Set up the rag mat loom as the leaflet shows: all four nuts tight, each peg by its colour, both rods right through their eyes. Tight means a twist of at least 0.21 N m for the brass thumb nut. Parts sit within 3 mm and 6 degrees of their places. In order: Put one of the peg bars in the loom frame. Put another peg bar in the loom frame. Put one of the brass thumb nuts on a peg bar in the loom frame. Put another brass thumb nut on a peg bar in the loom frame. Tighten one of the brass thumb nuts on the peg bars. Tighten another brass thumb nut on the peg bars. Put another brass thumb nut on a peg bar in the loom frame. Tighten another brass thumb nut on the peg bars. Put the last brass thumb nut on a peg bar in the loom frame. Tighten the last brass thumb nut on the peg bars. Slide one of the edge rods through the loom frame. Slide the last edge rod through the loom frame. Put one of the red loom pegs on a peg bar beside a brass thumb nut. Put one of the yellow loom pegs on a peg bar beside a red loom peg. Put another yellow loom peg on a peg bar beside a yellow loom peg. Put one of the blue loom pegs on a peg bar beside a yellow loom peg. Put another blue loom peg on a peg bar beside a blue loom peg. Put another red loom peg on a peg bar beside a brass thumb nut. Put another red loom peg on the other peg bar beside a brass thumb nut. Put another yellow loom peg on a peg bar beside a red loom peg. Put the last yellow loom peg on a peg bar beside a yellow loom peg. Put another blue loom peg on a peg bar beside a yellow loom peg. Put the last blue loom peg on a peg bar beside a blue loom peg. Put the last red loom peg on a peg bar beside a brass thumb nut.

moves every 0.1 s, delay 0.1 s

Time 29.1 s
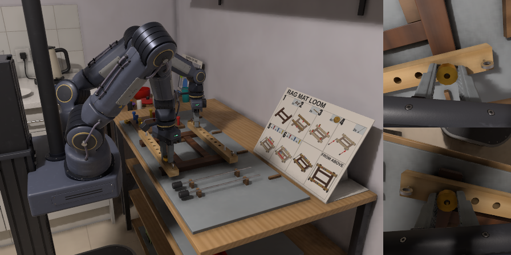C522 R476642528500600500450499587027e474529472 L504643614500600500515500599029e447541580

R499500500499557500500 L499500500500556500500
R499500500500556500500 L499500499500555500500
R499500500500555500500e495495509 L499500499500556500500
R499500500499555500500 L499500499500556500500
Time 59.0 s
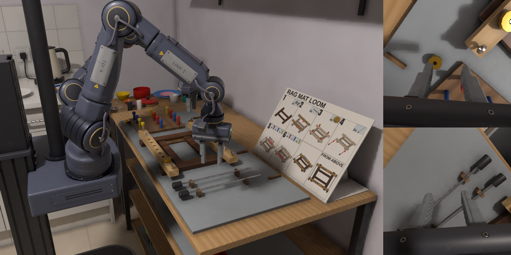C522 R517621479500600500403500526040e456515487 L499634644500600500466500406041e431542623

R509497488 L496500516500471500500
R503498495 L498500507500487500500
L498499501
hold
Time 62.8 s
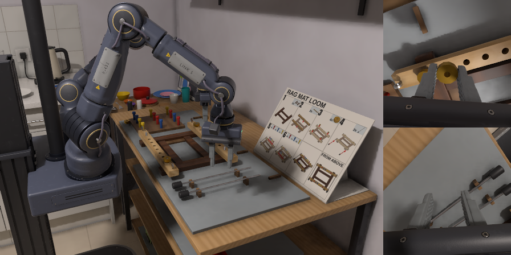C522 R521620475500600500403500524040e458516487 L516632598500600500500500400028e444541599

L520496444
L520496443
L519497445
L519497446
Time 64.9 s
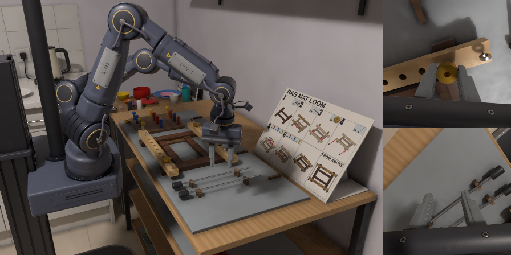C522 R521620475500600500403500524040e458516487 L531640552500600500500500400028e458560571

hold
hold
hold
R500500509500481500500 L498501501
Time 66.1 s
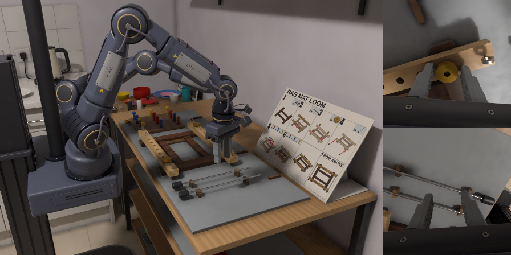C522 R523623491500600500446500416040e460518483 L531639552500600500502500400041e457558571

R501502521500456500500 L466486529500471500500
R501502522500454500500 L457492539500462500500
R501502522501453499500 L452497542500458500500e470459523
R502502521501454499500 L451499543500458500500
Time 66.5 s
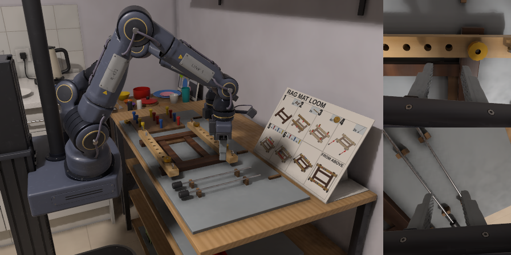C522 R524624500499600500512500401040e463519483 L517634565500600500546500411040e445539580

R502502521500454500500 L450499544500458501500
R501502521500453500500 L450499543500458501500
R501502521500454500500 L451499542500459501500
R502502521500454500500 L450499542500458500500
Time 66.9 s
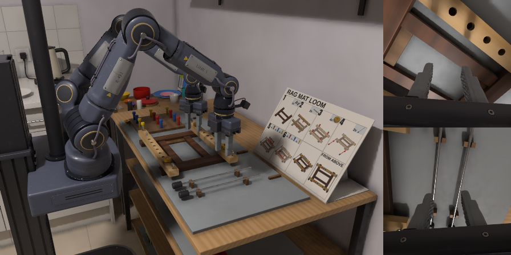C522 R525625509500600500572500431040e467522483 L496634583500600500589500455040e432526586

R502502522500453500500 L450500544500457500500
R502502522500452499500 L450500544500457501500
R501503521500453499500 L451499543500458501500
R502503521501453500500 L451499542500459500500
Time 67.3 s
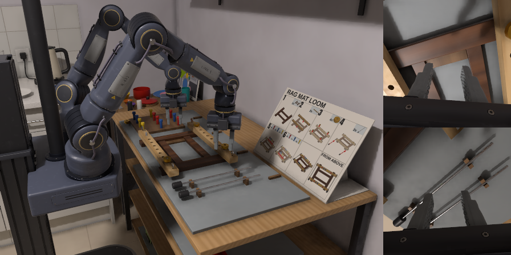C522 R527626518500600500600500495040e472525483 L475634602500600500598500517040e420519591

R502502521501453500500 L451499542500459500500
R502502520500454500500 L452500542501459501500
R501502521500454500500 L452500542501458501500
R502503521500453500500 L450500543500457501500
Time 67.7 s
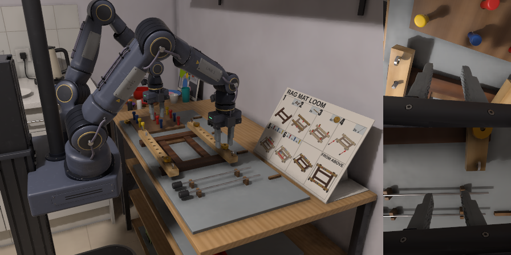C522 R528628527499600500580501560040e477530484 L455634621500600500570500572040e410515595

R502502521500453499500 L450499543500458500500
R502502521501452499500 L451499543500458500500
R502503521501452500500 L451499543500458501500
R502503521500454500500 L454500540501461501500
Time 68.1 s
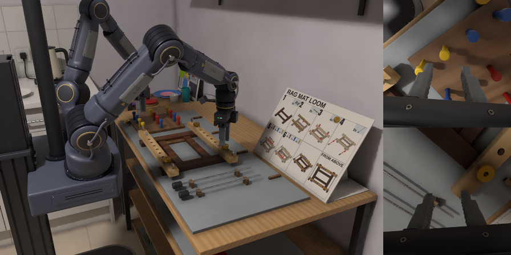C522 R529629536500600500521500598040e482535486 L434634639500600499513501599040e404514601

R502503521500454500500 L459500536501465501500
R502502521500453500500 L467499528501472500500
R502502519500454500500 L477499519500481500500
R501502515501464500500 L488499509500491500500
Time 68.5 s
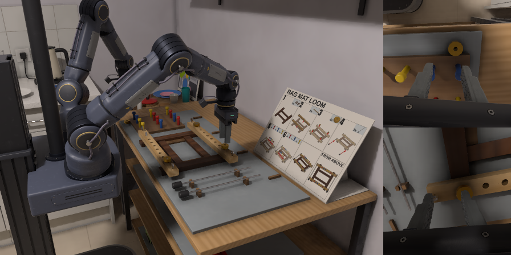C522 R531630546500600499454500589040e487541489 L418634654500600500466500594040e404516605

R501501510501477500500 L496500502
R500501507500482500500e507510501 L499499499501500501500
R499501507500483500500e516524489
R500501506500485500500e522536481 L500499499500500500500
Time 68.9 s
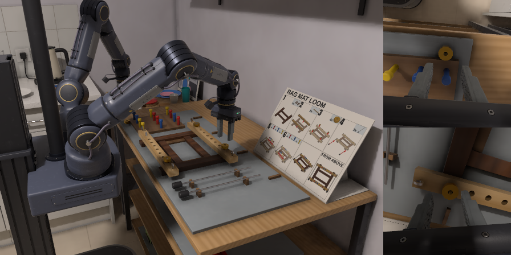C522 R531631550500600499425500566040e492547488 L416634655500600500461500592040e404516605

R502499502501492499500e515526486
R500499500
R498499500500500500500
hold
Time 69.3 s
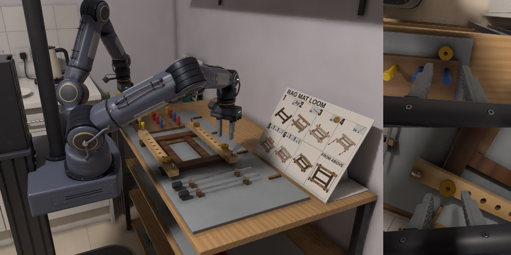C522 R531631552500600500419500558040e495554484 L416634655500600500461500592040e404516606

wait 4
L500499499
hold
hold
R499507499
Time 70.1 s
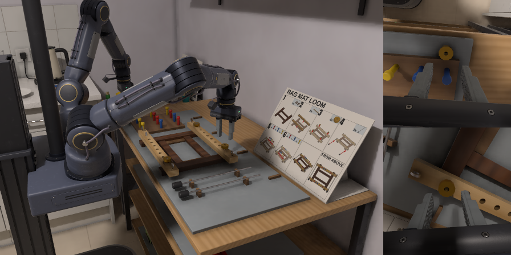C522 R531631552500600500419500558040e495554485 L417634655500600500461500592040e404516605

R499514499
R500518499 L499500499
R500518499
R499516499
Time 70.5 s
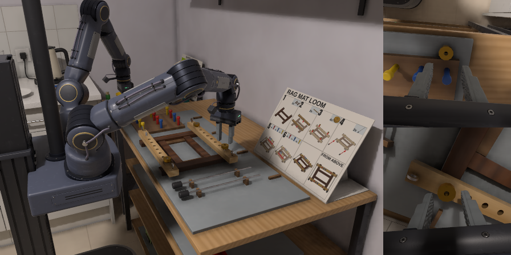C522 R531638552500600500419500558040e497557485 L416634655500600500461500592040e404516606

R499513499
R499507499
R499502499
hold
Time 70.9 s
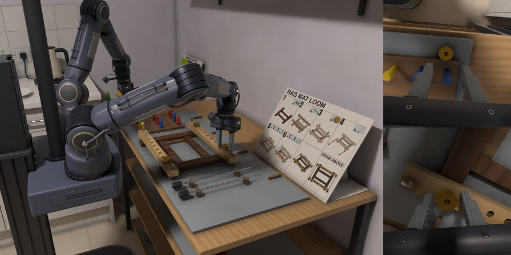C522 R531642552500600500419500558040e497558486 L416634655500600500461500592040e404516606

R499499500500500500478
hold
hold
hold
hold
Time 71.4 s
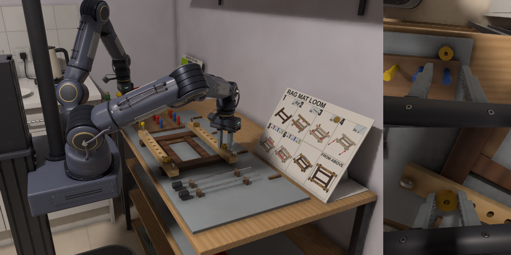C522 R531642552500600500419500558029e497558486 L416634655500600500461500592040e404516606

hold
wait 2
L499508498
L499518497
L499527498
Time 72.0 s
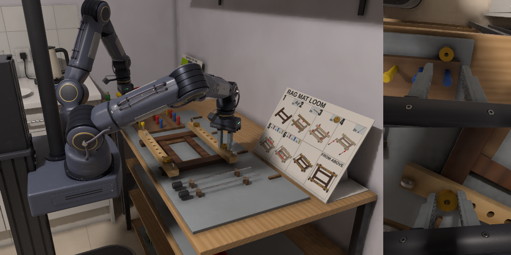C522 R531642552500600500419500558029e497558486 L417638654500600500461500592040e406518608

L499530498
L499529498
L499526499
L499520500
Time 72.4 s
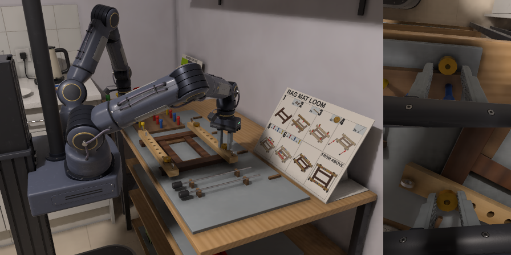C522 R531642552500600500419500558029e497558486 L417651654500600500461500592040e413524616

L499514499
L499506499
L499502499
hold
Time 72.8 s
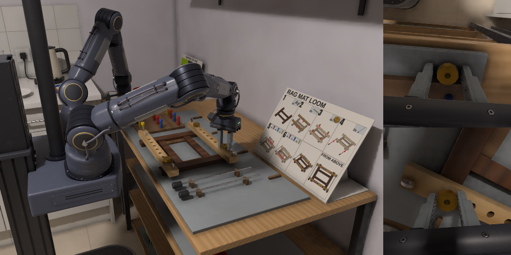C522 R531642552500600500419500558029e497558486 L416655654500600500461500592040e414526619

L499499499500500500478
hold
hold
hold
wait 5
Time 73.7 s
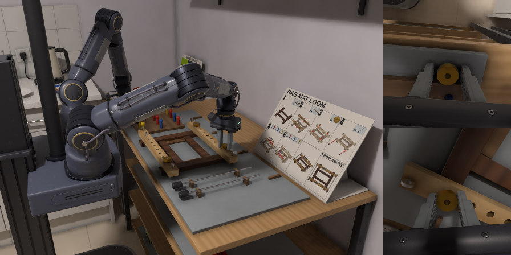C522 R531642552500600500419500558029e497558486 L416655654500600500461500592029e414526618

hold
hold
hold
L500487500
L500473499
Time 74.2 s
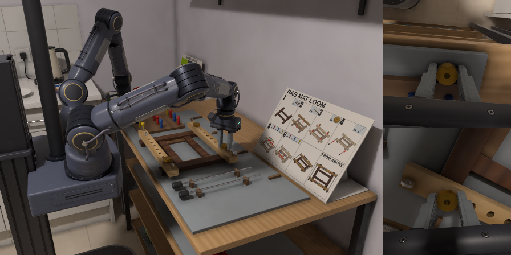C522 R531642552500600500419500558029e497558486 L416653654500600500461500592029e413525617

L501458497
L504452491500501500500
L513461473500502500500
L522479454500502500500e486483463
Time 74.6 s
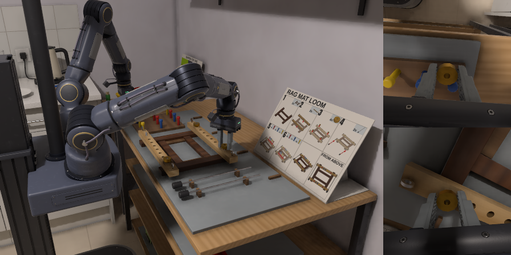C522 R531642552500600500419500558029e497558486 L419635649500600500463500593029e405515602

L527490445500503500500
L527494444500503500500
L528495443500503500500
L528495443499503500500
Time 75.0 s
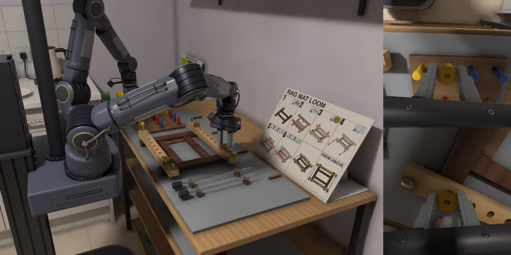C522 R531642552500600500419500558029e497558486 L431632625500600501466499594029e403511586

L527495443499503500500
L527496444e507503455
L526496446499502500500e510507448
L523496453499503500500e508510452
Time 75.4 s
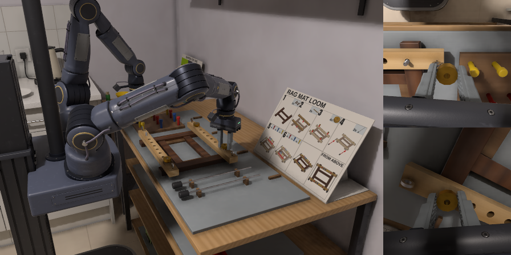C522 R531642552500600500419500558029e497558486 L443631601499600501470499595029e405512566

L518497464e505509462
L512498475499501499500e503507475
L505499488e501503490
L501499496e501500499
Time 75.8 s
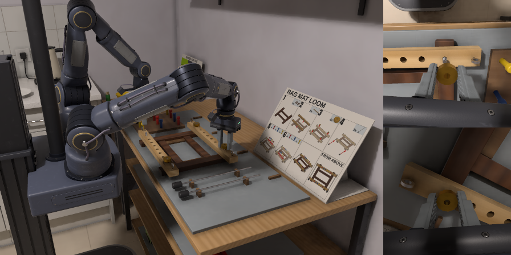C522 R531642552500600500419500558029e497558486 L448630589500600500472500596029e406515554

L500499500e501500502
Le501500501
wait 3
L499499501
hold
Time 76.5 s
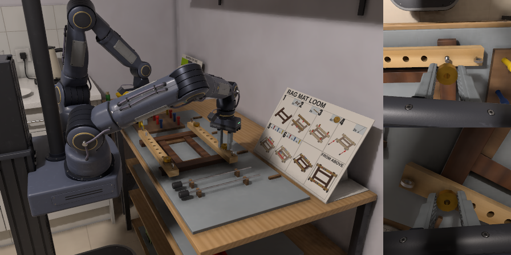C522 R531642552500600500419500558029e497558486 L448630589500600500472500596029e406515554

hold
hold
L500507500
L501515500
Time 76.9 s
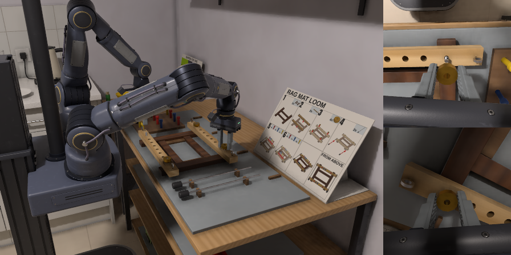C522 R531642552500600500419500558029e497558486 L449631590500600500472500596029e407515555

L500519501
L500518501
L500514500
L499509500
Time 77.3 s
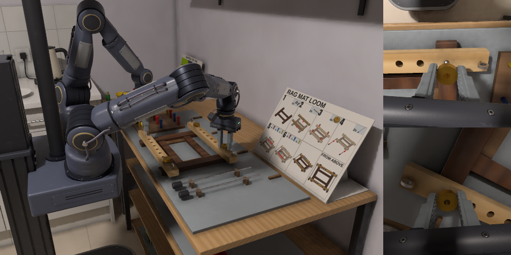C522 R531642552500600500419500558029e497558486 L449639590500600500472500596029e415518557

L498507500
L499506500
L499503500
hold
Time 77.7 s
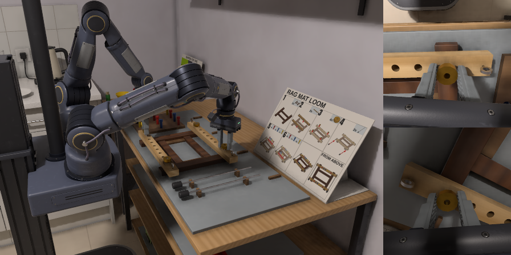C522 R531642552500600500419500558029e497558486 L449641590500600500472500596029e417519558

hold
R499499499500523500500 L499502500
R499500499500547500500 L499504500501504500500
R499500499500557500500e497493505 L499503500500524500500
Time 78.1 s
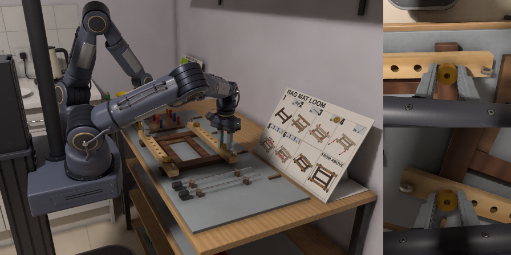C522 R531642552500600500443500582029e496556487 L449642590500600500474500597029e418519558

R499500499500556500500 L499501500500544500500
R499500499500557500500 L499501500500554500500
R499500499500556500500 L499501500500556500500
R499500499500556500500 L499501500500557500500
